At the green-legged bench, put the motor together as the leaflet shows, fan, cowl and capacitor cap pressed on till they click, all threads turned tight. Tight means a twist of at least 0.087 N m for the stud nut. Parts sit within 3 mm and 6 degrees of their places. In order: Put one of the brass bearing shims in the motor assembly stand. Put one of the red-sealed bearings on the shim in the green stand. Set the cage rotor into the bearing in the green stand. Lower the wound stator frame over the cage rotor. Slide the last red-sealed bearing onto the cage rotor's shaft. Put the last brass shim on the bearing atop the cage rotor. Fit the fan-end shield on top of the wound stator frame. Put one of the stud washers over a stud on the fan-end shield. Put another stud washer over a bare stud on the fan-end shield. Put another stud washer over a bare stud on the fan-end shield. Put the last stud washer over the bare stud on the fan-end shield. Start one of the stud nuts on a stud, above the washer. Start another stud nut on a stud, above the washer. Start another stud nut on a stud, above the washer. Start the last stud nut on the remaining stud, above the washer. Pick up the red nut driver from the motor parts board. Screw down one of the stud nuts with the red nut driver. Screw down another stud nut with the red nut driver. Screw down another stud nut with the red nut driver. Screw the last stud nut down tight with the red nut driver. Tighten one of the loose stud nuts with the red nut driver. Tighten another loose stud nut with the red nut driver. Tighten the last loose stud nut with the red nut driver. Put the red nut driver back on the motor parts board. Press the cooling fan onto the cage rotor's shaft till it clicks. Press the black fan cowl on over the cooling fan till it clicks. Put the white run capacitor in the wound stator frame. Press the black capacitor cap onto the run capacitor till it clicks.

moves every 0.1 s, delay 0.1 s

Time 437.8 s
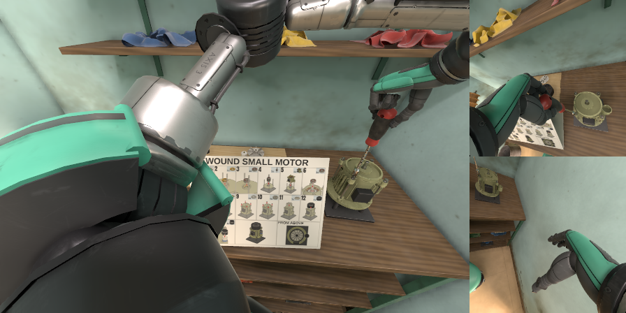C539 R609524184500600500576500565096t515488623i521606624m504606625r487607622l472604602e564535115 L593542341517598509537503407014t515474624i516434625m507455563r490457556l478458551e511498330 E557539

hold
L499501499500500499500
L499503499500499498500
L500503499
L500502500501500499500
hold
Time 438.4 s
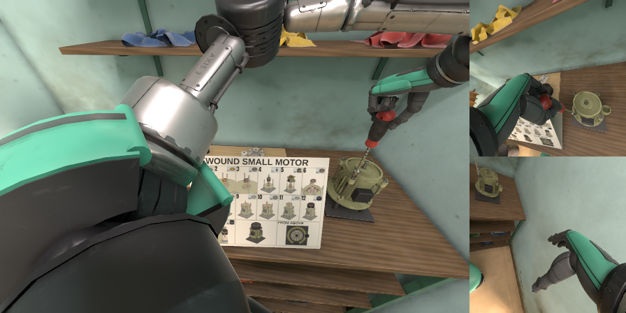C539 R609524184500600500576500565096t515488623i521606624m504606625r487607622l472604602e564535115 L593544341518598510538502407014t515474624i516434625m507455563r490457556l478458551e510499330 E557539

hold
hold
L500501499500502500500
L500503499500507501500
L500505500501512501500
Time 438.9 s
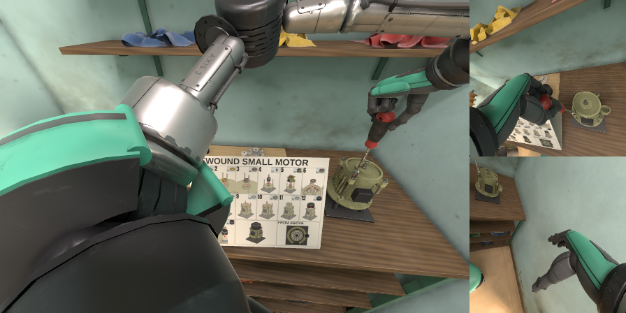C539 R609524184500600500576500565096t515488623i521606624m504606625r487607622l472604602e564535115 L593544341519598510536503407014t515474624i516434625m507455563r490457556l478458551e510499331 E557539

L499504500502517501500
L499503500503520501500
L499503500503521502500
L500503501503520502500
L501503501503520502500
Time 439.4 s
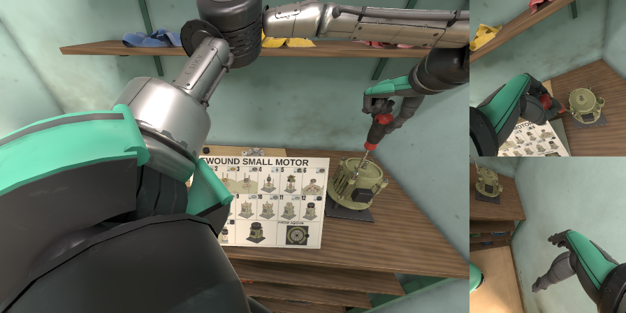C539 R609524184500600500576500565096t515488623i521606624m504606625r487607622l472604602e565535116 L593545341519598509505508400014t515474624i516434625m507455563r490457556l478458551e504500335 E557539

L501502501503521502500
L501503501503521502500
L500503501503521502500
L500503500502520502500
L500502500502520502500
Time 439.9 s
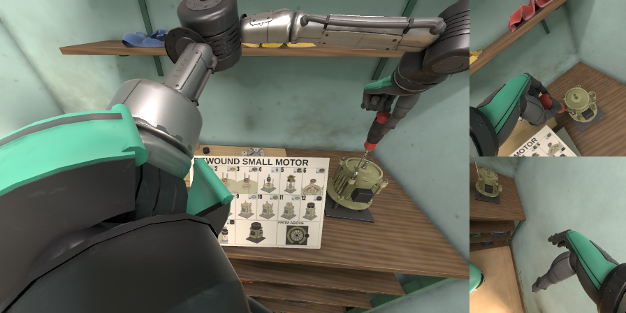C539 R609524184500600500576500565096t515488623i521606624m504606625r487607622l472604602e565535116 L593545341519598508469513406014t515474624i516434625m507455563r490457556l478458551e495502339 E557539

L501502501503521502500
L501502500503521502500
L501502500502521502500
L500503500502521502500
L500503501503520502500
